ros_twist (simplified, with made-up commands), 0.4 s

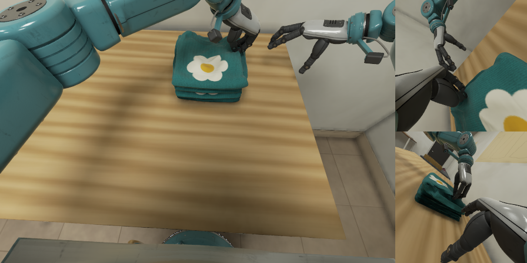R 651 -234 879, 12 38 -92, 40 83 39, 96, tips 15 -12 123, 21 106 124, 4 106 125. L 661 -81 895, 30 12 -95, -27 96 3, 0, tips 17 -48 121, 21 -57 126, 4 -46 120. Base. Camera 190 3 1220, 51 2 -86, 5 -100 0

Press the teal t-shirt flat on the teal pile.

right_twist: {linear: {x: 0.000, y: 0.000, z: 0.000}, angular: {x: 0.00, y: 0.00, z: 0.00}}
right_gripper: {position: 0.096}
right_thumb: {thumb_x: 0.000, thumb_y: 0.000, thumb_z: 0.000}
right_index: {index_x: 0.000, index_y: 0.000, index_z: 0.000}
right_middle: {middle_x: 0.000, middle_y: 0.000, middle_z: 0.000}
left_twist: {linear: {x: 0.001, y: 0.012, z: 0.031}, angular: {x: 0.00, y: 0.00, z: 0.00}}
left_gripper: {position: 0.000}
left_thumb: {thumb_x: 0.000, thumb_y: 0.000, thumb_z: 0.000}
left_index: {index_x: 0.000, index_y: 0.000, index_z: 0.000}
left_middle: {middle_x: 0.000, middle_y: 0.000, middle_z: 0.000}
cmd_vel: {linear: {x: 0.000, y: 0.000}, angular: {z: 0.000}}
